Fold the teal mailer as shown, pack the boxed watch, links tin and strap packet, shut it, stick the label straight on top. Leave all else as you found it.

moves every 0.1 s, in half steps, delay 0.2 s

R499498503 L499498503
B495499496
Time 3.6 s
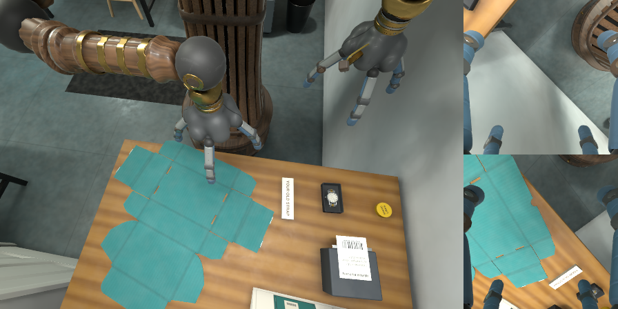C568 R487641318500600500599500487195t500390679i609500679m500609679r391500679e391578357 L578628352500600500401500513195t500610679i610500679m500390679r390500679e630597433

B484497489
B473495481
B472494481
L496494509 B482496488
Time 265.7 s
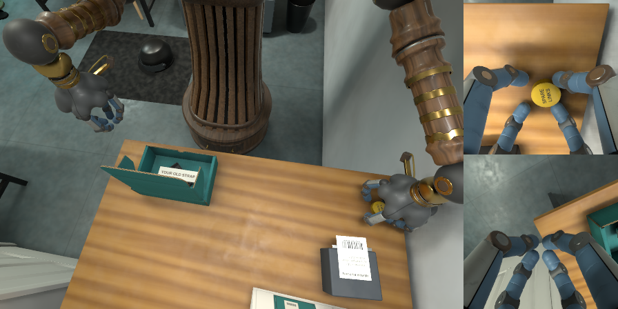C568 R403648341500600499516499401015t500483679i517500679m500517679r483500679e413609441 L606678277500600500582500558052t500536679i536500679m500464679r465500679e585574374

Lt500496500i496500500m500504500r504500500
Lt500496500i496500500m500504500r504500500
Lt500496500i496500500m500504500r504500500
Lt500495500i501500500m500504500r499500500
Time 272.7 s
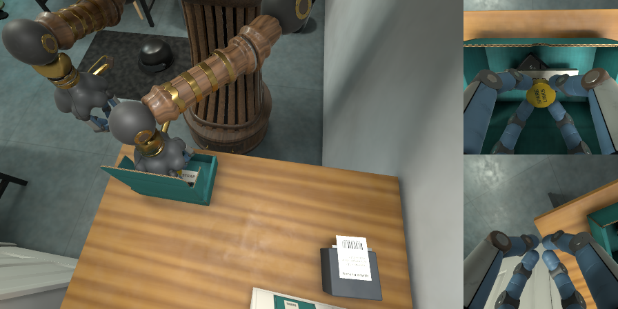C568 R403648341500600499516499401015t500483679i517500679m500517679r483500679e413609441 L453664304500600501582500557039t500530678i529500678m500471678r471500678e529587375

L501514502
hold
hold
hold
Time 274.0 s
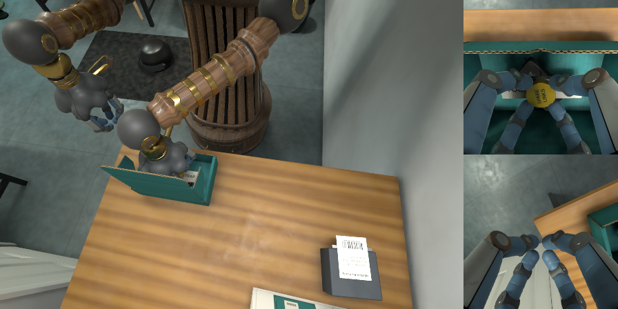C568 R403648341500600499516499401015t500483679i517500679m500517679r483500679e413609441 L453669305500600500583500557039t500530678i529500678m500471678r471500678e529588376

Lt500504500i503500500m500497500r497500500
Lt500506501i503500500m500497500r497500500
Lm500497501
Lt500503501i501500501r499500501
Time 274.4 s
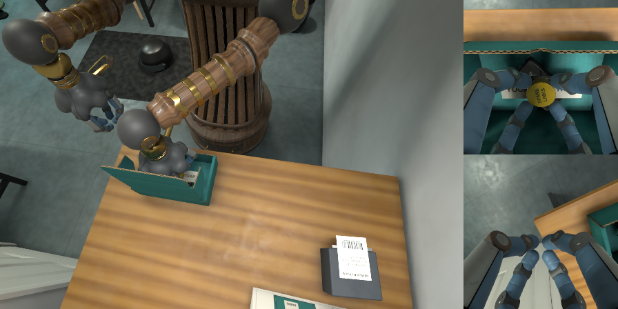C568 R403648341500600499516499401015t500483679i517500679m500517679r483500679e413609441 L453669304500600500583500556046t500534677i532500678m500468678r468500678e529588376

Lt500502501r499500501
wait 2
R502500499492486498500t500498499i503500500m500503499r497500500 L502480503t500498500i497500500m500502500r503500500
R501500495485474495500t500492499i508500500m500508499r491500500 L502458508t500495500i496500500m500504500r505500500
R502500492482468492500t500489500i511500500m500511500r489500500 L504438514i496500500
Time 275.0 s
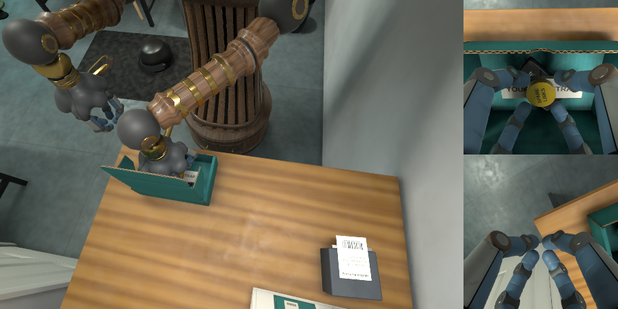C568 R403648341500600499518499402015t500483679i517500679m500517679r483500679e414609442 L453668305500600500583500556055t500539679i535500679m500465679r465500679e529588376

R502502492482468492500 L506424522t500495500
R503504494480468493500 L507412528500508500500t500495500e519498493
R502502492480468493500 L506410531500514500500t500498499i497500499m500503499r503500499e520494491
R500502493482468492500 L507426524500524500500t500494497i489500495m500511495r511500495
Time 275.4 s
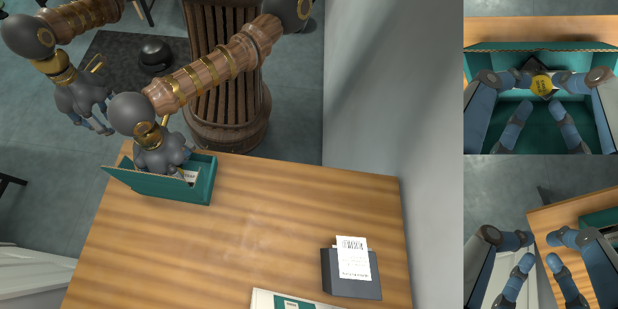C568 R404649339507599488537486408034t500473679i526500678m500526679r474500678e414610446 L453656307499600500582501557046t500534679i531500679m500469679r470500679e532589377

R500502493482470492500 L505446513500534500500t500499499i498500499m500501499r502500499
R502502492482470492500 L505460504500538500500t500495498i493500497m500506497r506500497
R502502492480468493500 L503466501501538502500t500492497i490500495m500509496r509500495
R502502492480468493500 L503468501501538502500t500490496i487500494m500513494r513500494
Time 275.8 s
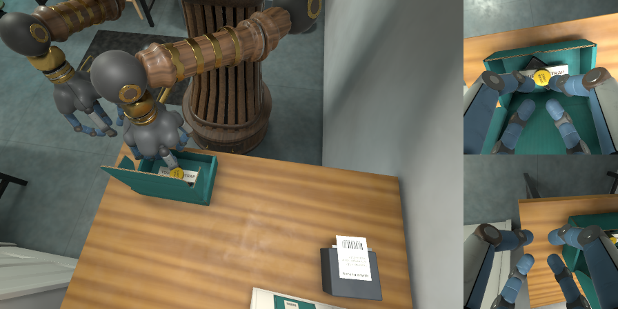C568 R404650337517596477557472423037t500472679i528500679m500528679r472500679e415611451 L454640312499600499591502541034t500529677i524500676m500475676r476500676e537588376

R500502493482470492500 L505470501499538503500t500494498i492500496m500509496r509500496
R499502491482470492500 L503468501499538503500t500508504i514500506m500488506r487500506
R501502490483468494500 L504470500499538503500t500510505
R501502490483468494500 L503470501499538503500
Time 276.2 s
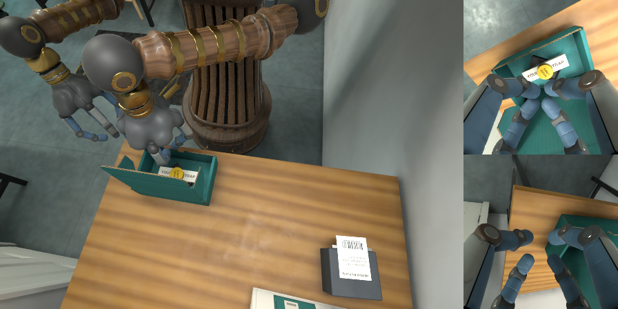C568 R405650334529591469571458443037t500472679i528500679m500528679r472500679e415611453 L455633311497600499599503513016t500520673i514500671m500485671r486500671e539586373

R501502490482468492500 L503468501499536503500
R502504492482470492500 L503468501498536501500e514478476
R502504492482470492500 L505470501498538501500
R499502491480468493500 L504470500499538503500
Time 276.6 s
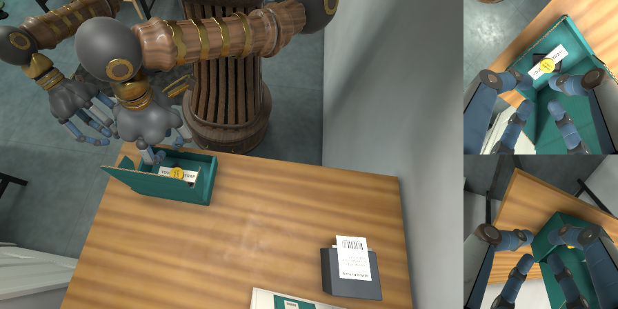C568 R405651331541584466580448469037t500472679i528500679m500528679r472500679e413611451 L455627311495600499599505484039t500530678i530500678m500471678r471500678e542583369

R499502491480468493500 L503470501499536503500
R502502492482470492500 L504468500499536503500
R503502489482470492500 L504468500499538503500
R501502490483468494500 L502468496499538503500e516468472
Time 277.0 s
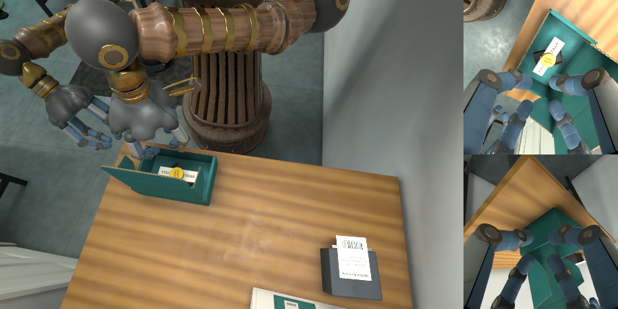C568 R406652329554577466581441496037t500472679i528500679m500528679r472500679e410610448 L456620311493600499590506457040t500530678i530500678m500470679r470500678e546578365

R501504490483468494500 L502468492499536503500e524450461
R501502490483468494500 L502466483499536503500e518446459
R503502489482470492500 L500462472499536503500
R503502489482470492500 L492460447499530503500
